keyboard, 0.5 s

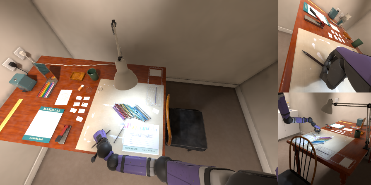R -277 844 57, -1 100 0, -71 -1 71, 0, tips 18 39 104, 20 53 103, 7 32 74, -8 29 67, -17 31 59. Base. Camera 842, 0 89 46, 100 0 0

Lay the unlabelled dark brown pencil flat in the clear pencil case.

> d16 r30 w24 k1 q2 l1
